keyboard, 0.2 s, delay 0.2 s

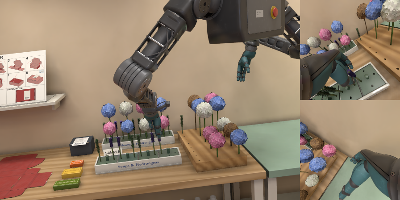R 487 277 1638, -19 83 -52, -20 48 85, 96, tips 15 -12 123, 21 106 124, 4 106 125, -13 107 122. L -11 476 1378, 9 100 -4, 3 -4 -100, 28, tips 15 -25 124, 24 -67 125, 6 -69 125, -10 -41 65. Base. Camera 617, -2 21 98, 99 11 0

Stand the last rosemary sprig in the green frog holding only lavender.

L> a1 r17 w1 x1
